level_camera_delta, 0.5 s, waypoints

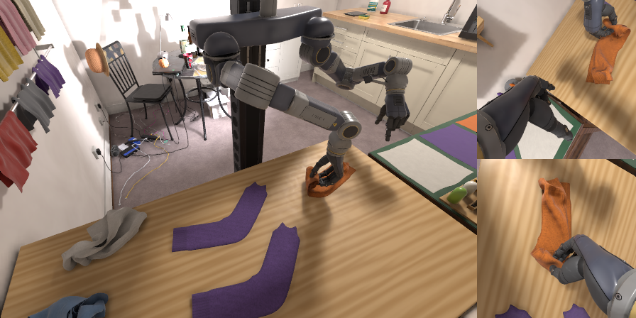R 265 608 566, -63 78 -1, 78 63 1, 6, tips 16 38 123, 21 59 125, 5 59 125, -13 56 122, -27 58 109. L 560 526 734, 0 100 0, 9 0 100, 70, tips 15 12 123, 15 -103 125, 6 -43 74, -10 -40 66, -22 -39 60. Base. Camera 1449, -2 67 74, 100 3 0

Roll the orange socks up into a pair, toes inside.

R521511501499493538494t500507498i499495498m500499500r500500500l500499500 L500500500500500500499t500500500i500497499m500500500r500500500l500500500 B500500500
